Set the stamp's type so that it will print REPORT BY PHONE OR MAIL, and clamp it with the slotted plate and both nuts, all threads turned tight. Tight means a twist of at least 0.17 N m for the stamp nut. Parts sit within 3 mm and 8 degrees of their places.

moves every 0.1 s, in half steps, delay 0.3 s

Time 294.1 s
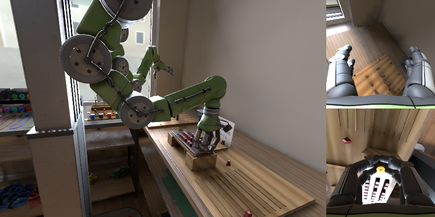C516 R549583389500600500412500452000t519491643i518505642m482518646r482482646e481533356 L503520570536562570593474475126t518574647i518426647m482426647r482574647e455535477

R483500503501614501500t500514493i500480490m500474488r500526487
R483498506501614501500t500512495i500483492r500526488
R485498510501614501500t500504498i500493497m500479491r500521491
R489498512500614500500t500497501i500504502m500489496r500511496
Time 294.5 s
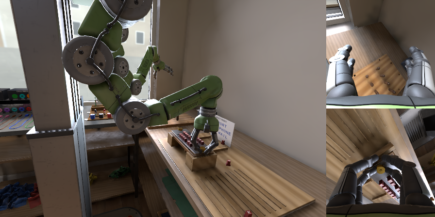C516 R545583389501600500406500533000t519491643i518506642m482518646r482483646e478537355 L503520570536562570593474475126t518574647i518426647m482426647r482574647e455535477

R492498514500606500500t500491503i500511504m500497499r500503499
R496498507501566501500
R499498501501524501500t500498501i500503501m500492497r500508497
Rt500509497i500489495m500482493r500519493
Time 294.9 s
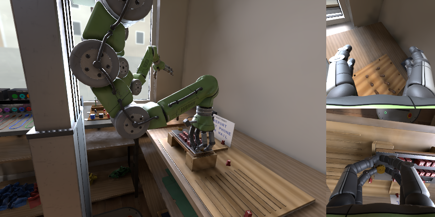C516 R543583391501600500462501592000t519490643i518505642m482518646r482483646e478540354 L503520570536562570593474475126t518574647i518426647m482426647r482574647e455535477

Rt500515493i500480490m500475488r500526488
Rt500512495i500483492m500475489
Rt500507497i500490496m500476490r500524489
Rt500501499i500498499m500485494r500515494
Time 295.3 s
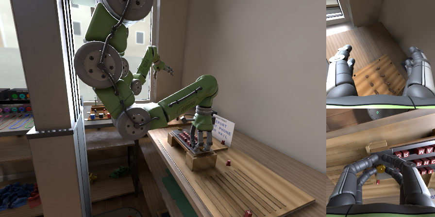C516 R543582392500600500481500598000t519491643i518506642m482518646r482483646e478541355 L503520570536562570593474475126t518574647i518426647m482426647r482574647e455535477

R494506497499498501500t500491502i500510503m500498499r500502499
R494504497t500485504i500519506m500507502r500493502
R494500497500500503500i500519505m500509502r500491502
R496486496t500492502i500512503m500510503r500490503
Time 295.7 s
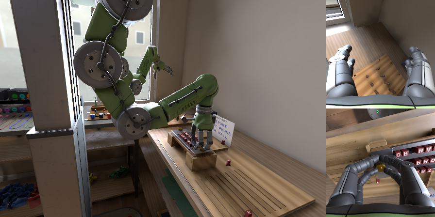C516 R543582392501600500481500598000t519491643i518504641m482515644r482486645e479541355 L503520570536562570593474475126t518574647i518426647m482426647r482574647e455535477

R499472499500498500500m500505501r500494501
R496470507500486500500t500499500m500501500r500499500
R493476519500470500500m500499500
R489488534500442500500t500501500i500499500
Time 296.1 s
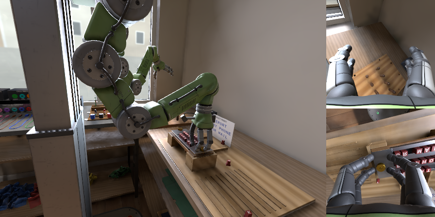C516 R543580392500600500481500598030t519477646i518523646m482523647r482477647e479541355 L503520570536562570593474475126t518574647i518426647m482426647r482574647e455535477

R486496550500418500500r500501500
R482498557500404500500
R480498558501398499500
R476498557501396499500
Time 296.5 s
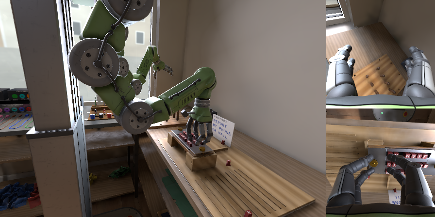C516 R541576398500600500451500587030t519477646i518523647m482523647r482477647e480537356 L503520570536562570593474475126t518574647i518426647m482426647r482574647e455535477

R473498554501396501500
R473498552501396501500
R473498549501396499500
R474498544501396499500
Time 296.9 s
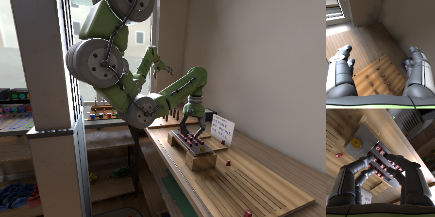C516 R536576411500600499404501529029t519477646i518522646m482523647r482477647e482535360 L503520570536562570593474475126t518574647i518426647m482426647r482574647e455535477

R475500540501396501500
R477500539501396501500
R478498537501396499500
R481498534501396499500
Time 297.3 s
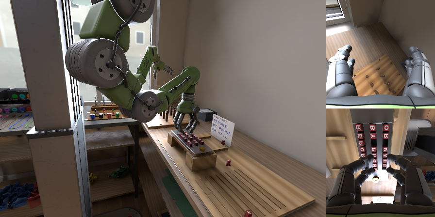C516 R532576420501600499407500462029t519477646i518522646m482523647r482477647e483532363 L503520570536562570593474475126t518574647i518426647m482426647r482574647e455535477

R482498533501396501500
R485498533501396501500
R489498531501398499500
R494498527501410499500
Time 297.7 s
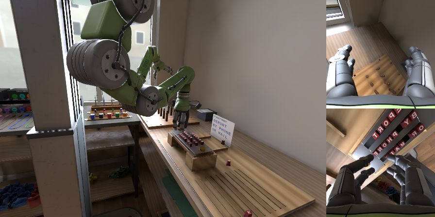C516 R527576429501600499461500408029t519477646i518522646m482523647r482477647e484528367 L503520570536562570593474475126t518574647i518426647m482426647r482574647e455535477

R496500521500428500500
R497504511501456501500
R500510503503480500500
R500512497
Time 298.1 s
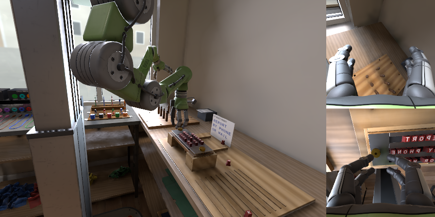C516 R525576437500600499539499408029t519477646i518522646m482523647r482477647e486525371 L503520570536562570593474475126t518574647i518426647m482426647r482574647e455535477

R500510497
R499506499
R499504499
Re500484503
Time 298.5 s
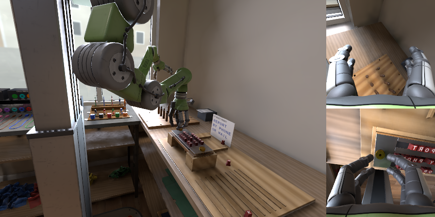C516 R525578438500600500552500415029t519477646i518522646m482523647r482477647e486525372 L503520570536562570593474475126t518574647i518426647m482426647r482574647e455535477

R500500497500500500500
R498498496
hold
hold
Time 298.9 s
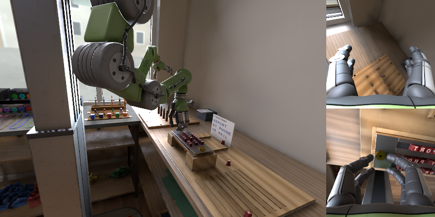C516 R525579438500600500552500414029t519477646i518522646m482523647r482477647e486525372 L503520570536562570593474475126t518574647i518426647m482426647r482574647e455535477

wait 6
R499506499
R499512499
R499514499
R500510497
R500508497
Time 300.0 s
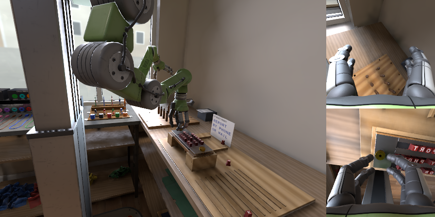C516 R525579438500600500552500414029t519477646i518522646m482523647r482477647e486525372 L503520570536562570593474475126t518574647i518426647m482426647r482574647e455535477

hold
hold
hold
Rt500505500i500495500m500495500r500505500
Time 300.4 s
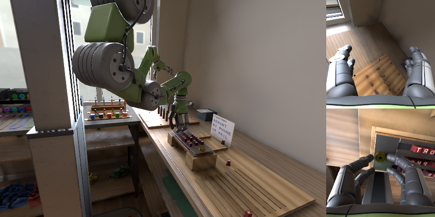C516 R525582438500600500552500414029t519477646i518522646m482523647r482477647e486526372 L503520570536562570593474475126t518574647i518426647m482426647r482574647e455535477

R499500499500502500500
Rt500505500i500495500m500494500r500505500
R499498499500504500500t500501500i500499500m500498500r500502500
R499498499500516500500t500507497i500489496m500490496r500510496
R496500502500534500500t500514494i500479491m500481491r500519491
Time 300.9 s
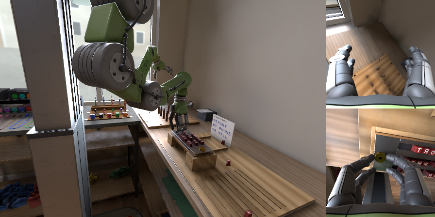C516 R525582438500600500551500414023t519481647i518519647m482520647r482480647e486526372 L503520570536562570593474475126t518574647i518426647m482426647r482574647e455535477

R496500507500566500500t500518492i500474488m500477489r500523489
R496498513500596500500m500485492r500515492
R499498516500610500500t500519492i500474488m500487494r500513494
R502498516500614500500
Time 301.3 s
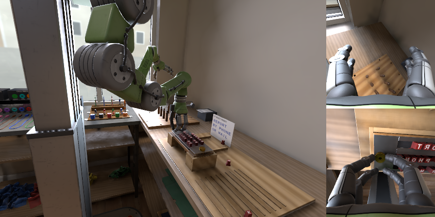C516 R525582439500600500543500410020t519482646i518518646m482513645r482487645e486526372 L503520570536562570593474475126t518574647i518426647m482426647r482574647e455535477

R506498514500614500500
R509498511501614499500
R513498510501614499500
R513498507500612500500
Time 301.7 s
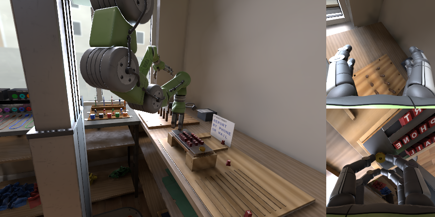C516 R524582442500600500465500406018t519483646i518517646m482505642r482494642e487529375 L503520570536562570593474475126t518574647i518426647m482426647r482574647e455535477

R516498504500612500500
R517498500500614500500
R517498497500614500500
R515498493500612500500
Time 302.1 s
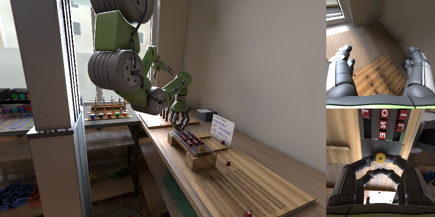C516 R527582445500600500407500463018t518483646i518517646m482505642r482494642e489531378 L503520570536562570593474475126t518574647i518426647m482426647r482574647e455535477

R515498490501614499500
R512498487501614499500
R510498484500612500500
R507498481500612500500
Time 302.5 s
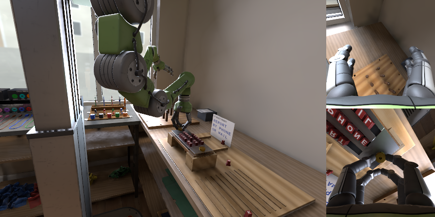C516 R531582445500600500411500545018t519483646i518517646m482505642r482494642e491534380 L503520570536562570593474475126t518574647i518426647m482426647r482574647e455535477

R504498482500614500500
R501498482500606500500
R498498487501566501500
R498498493500524500500
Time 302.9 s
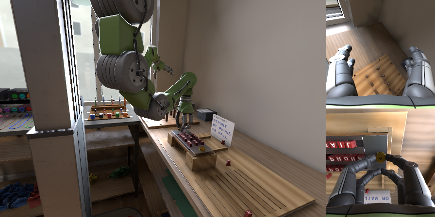C516 R533582442500600500474500596018t519483646i518517646m482505642r482494642e492536379 L503520570536562570593474475126t518574647i518426647m482426647r482574647e455535477

R498498496500504500500
hold
Rt500514495i500480492m500490496r500510496
Rt500505499i500493498m500497499r500503499
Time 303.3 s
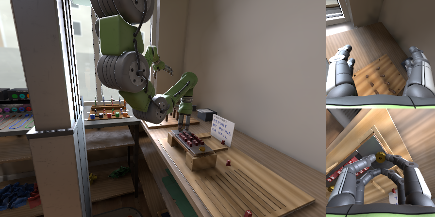C516 R533582440500600500524500597018t519483646i518517646m482505642r482494642e491538377 L503520570536562570593474475126t518574647i518426647m482426647r482574647e455535477

R499498499500494500500t500499500i500501500m500501500r500499500
R499500501500478500500
R500500506500458500500t500498499i500501499m500502499r500499499
R500498508500428500500t500498500i500502500m500502500r500498500
R497498511500402500500t500497500i500503500m500503500r500497500
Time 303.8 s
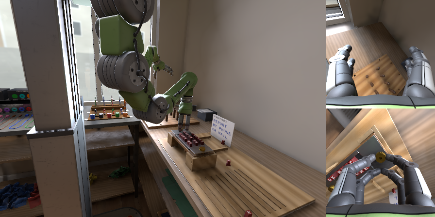C516 R533582440500600500523500597021t519482647i518519647m482506643r482493643e491538377 L503520570536562570593474475126t518574647i518426647m482426647r482574647e455535477

R493500513500390500500t500498500i500502500m500502500
R490498513500388500500t500499500i500501500m500508502r500493502
R486498512500388500500m500509503r500491503
R483498509501388499500m500509503r500491503
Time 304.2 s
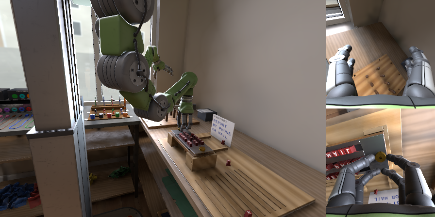C516 R533582442500600500473500596026t519479646i518521646m482509642r482491642e492536379 L503520570536562570593474475126t518574647i518426647m482426647r482574647e455535477

R485498505501388499500m500507502r500493502
R483498500500388500500
R483498498500388500500m500503501
R481500493500390500500r500499501
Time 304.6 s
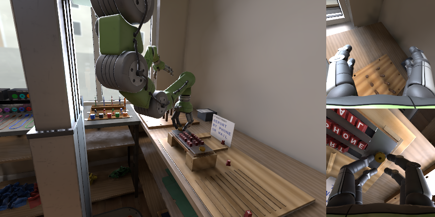C516 R531582445500600500411500545028t519478646i518522646m482517645r482483645e491534380 L503520570536562570593474475126t518574647i518426647m482426647r482574647e455535477

R483500492500390500500
R484498488500388500500
R487498485500388500500
R491500483500388500500
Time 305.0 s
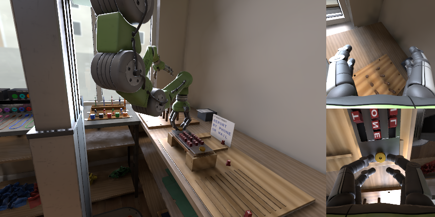C516 R527582445500600500407500464028t519478646i518522646m482522646r482479646e489532378 L503520570536562570593474475126t518574647i518426647m482426647r482574647e455535477

R493500482500388500500
R497498480500388500500
R501498482500388500500
R504500482500396500500
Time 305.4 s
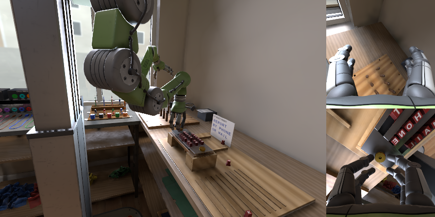C516 R525582442500600500463500407028t519478646i518522646m482522646r482478647e487530375 L503520570536562570593474475126t518574647i518426647m482426647r482574647e455535477

R503498489500434500500
R500498494
R500498497500496500500
Re498478496
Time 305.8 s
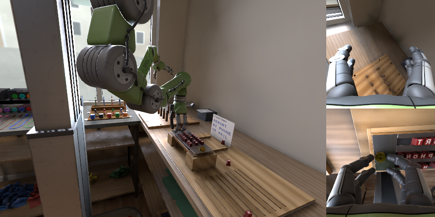C516 R525582439500600500542500409028t519478646i518522646m482522646r482478647e486528372 L503520570536562570593474475126t518574647i518426647m482426647r482574647e455535477

Re498478496
hold
hold
Rt500502500i500498500m500498500r500503500
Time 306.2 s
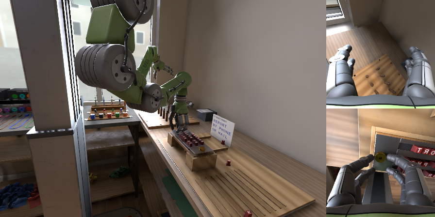C516 R525582438500600499552500415028t519478646i518522646m482522646r482478647e486527372 L503520570536562570593474475126t518574647i518426647m482426647r482574647e455535477

R499500499500502500500t500504500i500496500m500495500r500505500
Rt500504500i500496500r500505500
R499500499501504499500t500504500i500496500m500495500r500504500
R497498500501516499500t500503499i500495498m500496498r500505498
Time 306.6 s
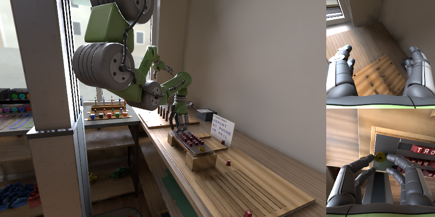C516 R525582438500600500552500414026t519479646i518521646m482521646r482480647e486525372 L503520570536562570593474475126t518574647i518426647m482426647r482574647e455535477

R496498502501534501500t500509496i500485494m500487494r500514494
R496500507501568501500t500516493i500476489m500479490r500521489
R496500513500598500500t500517492i500475489m500481491r500520490
R499498516500610500500t500518492i500475489m500486494
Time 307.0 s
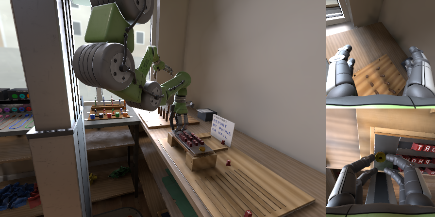C516 R525582439501600500547500412022t519481647i518519647m482516646r482485646e486526372 L503520570536562570593474475126t518574647i518426647m482426647r482574647e455535477

R503498514500612500500r500513494
R506498514500612500500t500518493
R509498511500614500500
R512498508500614500500
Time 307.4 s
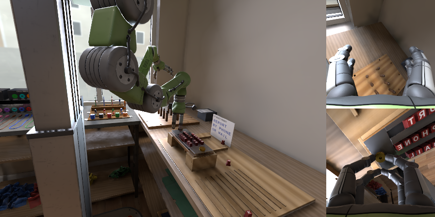C516 R524582442500600500475500403018t518483646i518517645m482506642r482495641e487528374 L503520570536562570593474475126t518574647i518426647m482426647r482574647e455535477

R514498505500612500500
R514498503500612500500
R516498498500614500500
R515498495500614500500
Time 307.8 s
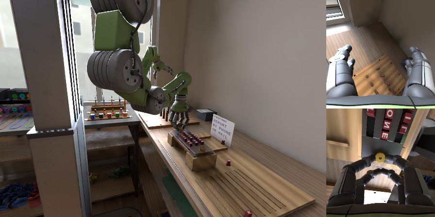C516 R527582445500600500411500454018t518483646i518517646m482506642r482495642e489531378 L503520570536562570593474475126t518574647i518426647m482426647r482574647e455535477

R515498493501612499500
R514498488501614499500
R511498486500614500500
R510498484500612500500
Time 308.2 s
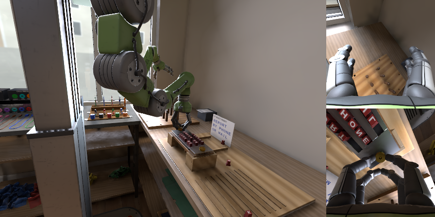C516 R530582445500600500406500535018t518483646i518517646m482506642r482495642e491533380 L503520570536562570593474475126t518574647i518426647m482426647r482574647e455535477

R507498481500612500500
R502498480501614501500
R498498482501606501500
R498498487500566500500
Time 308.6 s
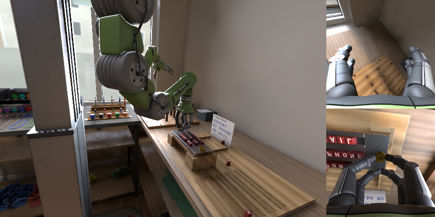C516 R533582442501600500464500593018t518483646i518517646m482506642r482495642e492536379 L503520570536562570593474475126t518574647i518426647m482426647r482574647e455535477

R498498496500524500500
R499498499500504500500
hold
Rt500514494i499481492m500490495r500510495
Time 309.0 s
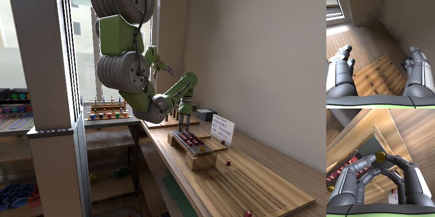C516 R533582440500600500522500598018t518483646i518517646m482506642r482495642e491538377 L503520570536562570593474475126t518574647i518426647m482426647r482574647e455535477

Rt500505498i500493498m500497498r500504498
R499498499500496500500t500499500i500501500m500501500r500499500
R499498501500478500500t500499500i500501500m500501500r500499500
R500500503500458500500t500499500i500502500m500501500r500498500
R500500508500428500500t500498500i500502500m500502500r500498500
R497498514500402500500t500497500i500502500m500503500r500497500
